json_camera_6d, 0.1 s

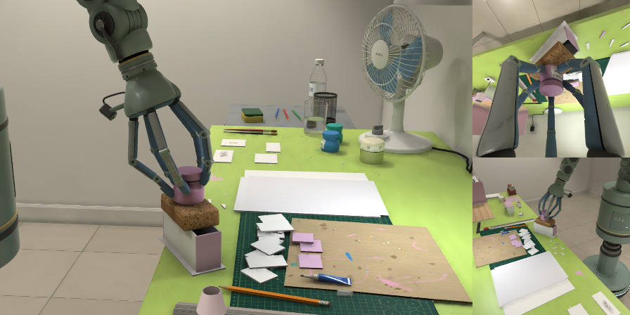R -83 46 967, 37 92 14, 90 -39 21, 45, tips 0 -29 191, 28 -9 191, 16 23 191, -17 24 191, -26 -8 191. Camera 455, 2 -96 -29
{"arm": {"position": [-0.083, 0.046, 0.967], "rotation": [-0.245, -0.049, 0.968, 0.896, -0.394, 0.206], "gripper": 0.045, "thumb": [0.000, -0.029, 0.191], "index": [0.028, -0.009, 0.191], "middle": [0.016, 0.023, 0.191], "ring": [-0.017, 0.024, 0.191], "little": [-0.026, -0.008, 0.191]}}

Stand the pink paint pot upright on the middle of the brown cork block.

{"arm": {"position": [-0.083, 0.046, 0.967], "rotation": [-0.244, -0.048, 0.968, 0.895, -0.395, 0.206], "gripper": 0.045, "thumb": [0.000, -0.030, 0.191], "index": [0.029, -0.009, 0.191], "middle": [0.017, 0.024, 0.191], "ring": [-0.017, 0.025, 0.191], "little": [-0.027, -0.009, 0.191]}}
